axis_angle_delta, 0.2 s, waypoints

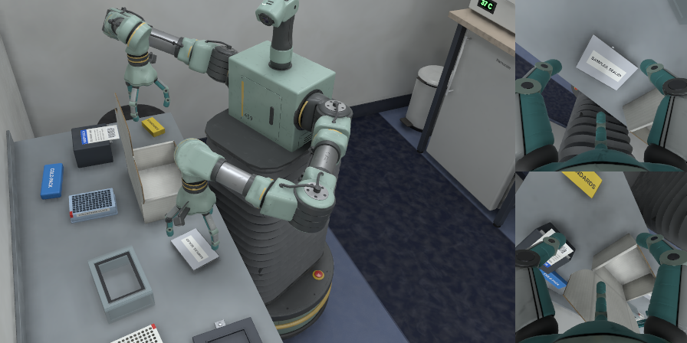R 310 -289 1006, 0 0 -100, 0 100 0, 112, tips 0 -64 147, 55 32 147, -55 32 147. L 475 145 918, 0 0 -100, 81 -58 0, 123, tips 0 69 147, 60 -35 147, -60 -35 147. Base. Camera 990 800 1842, -56 -50 -66, -69 72 4

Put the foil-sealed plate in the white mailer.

right position: 0.0 0.0 0.0; rotation: -0.51 -0.86 -0.03 0.1; gripper: 11.2; thumb: 0.0 0.0 0.0; index: 0.1 0.1 0.0; middle: -0.1 0.1 0.0
left position: 0.2 0.0 -0.5; rotation: 0.00 0.00 1.00 16.5; gripper: 12.3; thumb: 0.0 0.0 0.0; index: 0.1 0.0 0.0; middle: 0.0 0.0 0.0
